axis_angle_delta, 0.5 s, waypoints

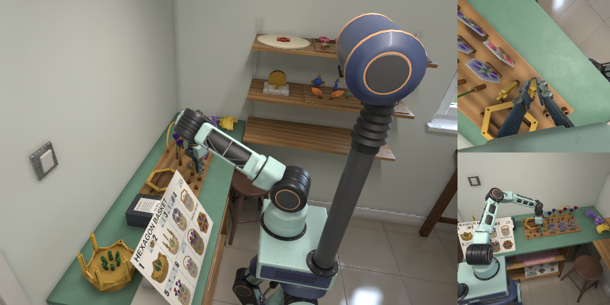R 418 -441 71, -9 -15 -98, -87 50 0, 14. Base. Camera 141 705 970, 10 -83 -55, -99 -15 6

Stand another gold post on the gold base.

position: 3.9 6.7 8.3; rotation: 0.05 0.03 -1.00 6.7; gripper: 0.0
base: 0.0 0.0 0.0
